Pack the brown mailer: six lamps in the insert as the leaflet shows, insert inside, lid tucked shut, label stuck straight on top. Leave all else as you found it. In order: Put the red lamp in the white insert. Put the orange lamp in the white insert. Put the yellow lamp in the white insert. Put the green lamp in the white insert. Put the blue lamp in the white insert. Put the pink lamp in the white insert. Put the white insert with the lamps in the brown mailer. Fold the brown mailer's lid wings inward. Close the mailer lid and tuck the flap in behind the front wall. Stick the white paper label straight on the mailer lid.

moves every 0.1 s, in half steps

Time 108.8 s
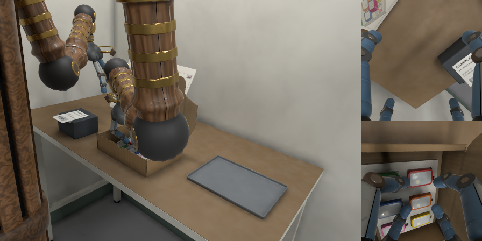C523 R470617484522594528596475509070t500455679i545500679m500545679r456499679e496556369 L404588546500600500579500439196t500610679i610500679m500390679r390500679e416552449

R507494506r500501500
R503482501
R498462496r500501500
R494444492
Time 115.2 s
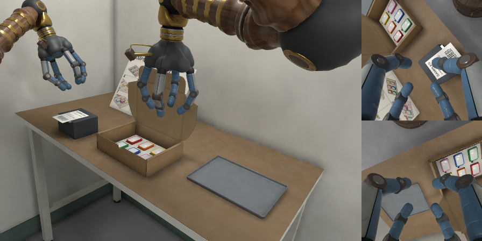C523 R497565435499600501524499597064t500458679i542500679m500542679r459500679e545501341 L404576507547587485442518421062t500541679i541500679m500459679r459500679e357547418

R536486530504476500500 L543460519513528504500e483480555
R536486532504474500500 L545458523513530504500i501500500e487474560
R540486533504470501500 L549456524515532504500e494466565
R542486533504468501500 L551454524515534504500e500462566
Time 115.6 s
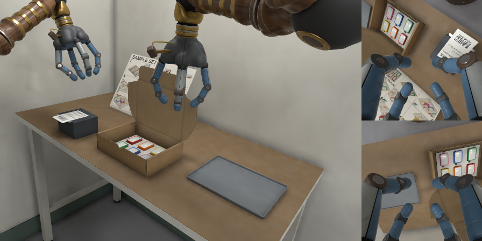C523 R506562443498600503503497600064t500458679i542500679m500542679r459500679e549495344 L415567513539591484424522439063t500542679i542500679m500459679r459500679e354541430

R542486533504470500500 L551454522515534506500e506458566
R543484535504470500500 L551454522515534506500e514454563
R543484535504470500500e503488522 L553454524513534504500e522450560
R542484533502470500500e500494520 L553452524513532504500e527448557
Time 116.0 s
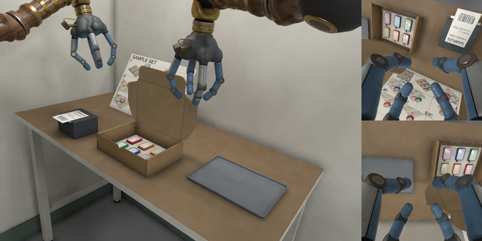C523 R515560450497600505482495598064t500458679i542500679m500542679r459500679e551489347 L425558517531594484411523461063t500542679i542500679m500459679r459500679e357532444

R542484533502470500500e503484524 L551452522515532504500
R542484533504470500500e505476526 L551452522515534504500
R540486533504470500500e505476526 L551454522515534506500
R538486530504474500500e503480526 L547458518513530504500
